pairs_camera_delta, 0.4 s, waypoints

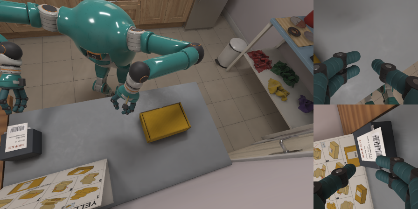R -598 21 610, -9 98 15, -12 -16 98, 28, tips 0 -23 146, 12 22 146, -12 22 147. L -163 18 669, -44 55 71, -89 -39 -25, 16, tips 0 17 145, 12 -16 147, -12 -16 147. Base. Camera 798, 15 -40 -90

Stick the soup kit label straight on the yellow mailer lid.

R: position x=-40 y=+9 z=+26 rotation rx=+3.0 ry=-6.4 rz=-14.9 grip=+1 thumb thumb_x=+0 thumb_y=+0 thumb_z=+0 index index_x=+0 index_y=+0 index_z=+0 middle middle_x=+0 middle_y=-1 middle_z=+0 | L: position x=+0 y=+0 z=+0 grip=+1 thumb thumb_x=+0 thumb_y=+0 thumb_z=+0 index index_x=+0 index_y=+0 index_z=+0 middle middle_x=+0 middle_y=+0 middle_z=+0 | base forward=+0 left=+0 turn_left=+0.0
